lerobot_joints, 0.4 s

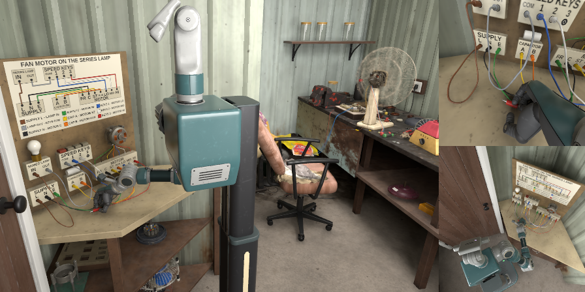R joints -31 18 29 113 12 -49 62, 346 -441 806, 41 17 -90, 42 -91 1, 8, tips 17 30 106, 18 63 105, 6 44 74, -10 40 66, -21 39 59. Torso joints 770. Base. Camera 248 788 1520, -31 -88 -35, -94 34 0
{"j1.pos": -30.9, "j2.pos": 17.5, "j3.pos": 28.7, "j4.pos": 112.8, "j5.pos": 11.7, "j6.pos": -48.5, "j7.pos": 62.4, "grip.pos": 9, "thumb_x.pos": 17.2, "thumb_y.pos": 29.8, "thumb_z.pos": 106.4, "index_x.pos": 18.2, "index_y.pos": 62.8, "index_z.pos": 105.4, "middle_x.pos": 6.3, "middle_y.pos": 43.6, "middle_z.pos": 74.4, "ring_x.pos": -9.8, "ring_y.pos": 40.4, "ring_z.pos": 65.6, "little_x.pos": -21.1, "little_y.pos": 38.8, "little_z.pos": 59.4, "t1.pos": 770.4, "forward.pos": 0.0, "left.pos": 0.0, "turn_left.pos": 0.0}

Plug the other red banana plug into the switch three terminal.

{"j1.pos": -31.7, "j2.pos": 15.2, "j3.pos": 28.0, "j4.pos": 114.1, "j5.pos": 10.2, "j6.pos": -48.7, "j7.pos": 62.6, "grip.pos": 11, "thumb_x.pos": 17.1, "thumb_y.pos": 29.8, "thumb_z.pos": 106.3, "index_x.pos": 16.1, "index_y.pos": 67.7, "index_z.pos": 110.4, "middle_x.pos": 6.3, "middle_y.pos": 43.7, "middle_z.pos": 74.6, "ring_x.pos": -9.8, "ring_y.pos": 40.3, "ring_z.pos": 65.9, "little_x.pos": -20.8, "little_y.pos": 39.6, "little_z.pos": 58.7, "t1.pos": 769.9, "forward.pos": 0.1, "left.pos": 0.0, "turn_left.pos": 0.0}
